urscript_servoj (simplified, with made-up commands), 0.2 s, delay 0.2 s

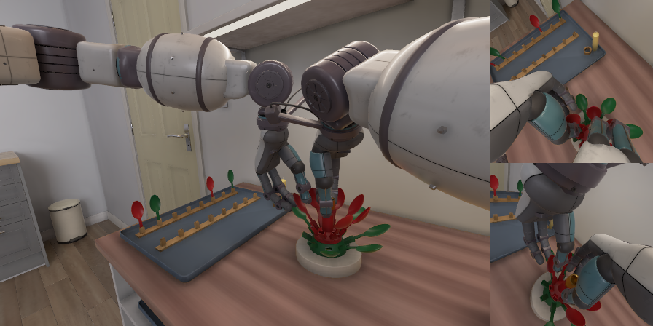R joints 97 27 -67 101 47 -78 44, 784 53 126, 0 0 -100, 92 39 0, 39, tips 21 28 153, 33 87 155, 9 87 154. L joints 128 39 -106 98 87 -80 147, 777 121 120, 7 -52 -85, -10 -85 51, 28, tips 21 -33 153, 34 -82 154, 9 -81 154. Torso joints 413. Base. Camera 348 -147 323, 70 68 -23, 68 -73 -7
right: servoj([1.6982, 0.4638, -1.1734, 1.7600, 0.8190, -1.3693, 0.7670])
right: rq_move(172)
right: set_thumb([0.021, 0.028, 0.153])
right: set_index([0.033, 0.087, 0.155])
right: set_middle([0.009, 0.087, 0.154])
left: servoj([2.2393, 0.6824, -1.8493, 1.7182, 1.5159, -1.4014, 2.5692])
left: rq_move(194)
left: set_thumb([0.021, -0.033, 0.153])
left: set_index([0.034, -0.082, 0.154])
left: set_middle([0.009, -0.081, 0.154])
set_torso([0.413])
set_base([0.000, 0.000, 0.0000])

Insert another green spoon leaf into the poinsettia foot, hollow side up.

right: servoj([1.6955, 0.4641, -1.1746, 1.7599, 0.8178, -1.3676, 0.7675])
right: rq_move(173)
right: set_thumb([0.021, 0.029, 0.153])
right: set_middle([0.009, 0.088, 0.154])
left: servoj([2.2849, 0.7240, -1.8463, 1.7380, 1.5467, -1.4476, 2.5375])
left: rq_move(175)
left: set_thumb([0.021, -0.029, 0.153])
left: set_index([0.034, -0.087, 0.154])
left: set_middle([0.009, -0.087, 0.155])
set_torso([0.414])
set_base([0.000, 0.000, -0.0001])
